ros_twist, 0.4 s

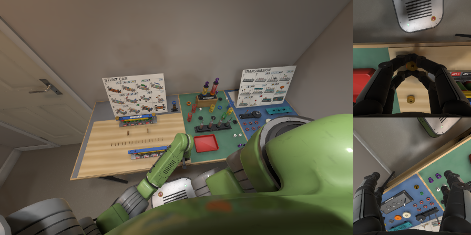R 112 -566 177, 0 0 -100, 68 73 0, 126, tips 18 -74 147, 18 74 147, -18 74 147, -18 -74 147. L 275 -110 38, 0 -1 -100, 22 97 -1, 0, tips 20 3 145, 18 -4 146, -18 -5 146, -18 4 146. Base. Camera 98 -23 791, 52 -16 -84, -29 -96 0

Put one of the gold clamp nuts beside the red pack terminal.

right_twist: {linear: {x: 0.000, y: 0.000, z: 0.000}, angular: {x: 0.00, y: 0.00, z: 0.00}}
right_gripper: {position: 0.126}
right_thumb: {thumb_x: 0.000, thumb_y: 0.000, thumb_z: 0.000}
right_index: {index_x: 0.000, index_y: 0.000, index_z: 0.000}
right_middle: {middle_x: 0.000, middle_y: 0.000, middle_z: 0.000}
right_ring: {ring_x: 0.000, ring_y: 0.000, ring_z: 0.000}
left_twist: {linear: {x: 0.070, y: 0.179, z: 0.168}, angular: {x: 0.00, y: -0.01, z: 1.33}}
left_gripper: {position: 0.000}
left_thumb: {thumb_x: 0.000, thumb_y: 0.000, thumb_z: 0.000}
left_index: {index_x: 0.000, index_y: 0.000, index_z: 0.000}
left_middle: {middle_x: 0.000, middle_y: 0.000, middle_z: 0.000}
left_ring: {ring_x: 0.000, ring_y: 0.000, ring_z: 0.000}
cmd_vel: {linear: {x: 0.000, y: 0.000}, angular: {z: 0.000}}
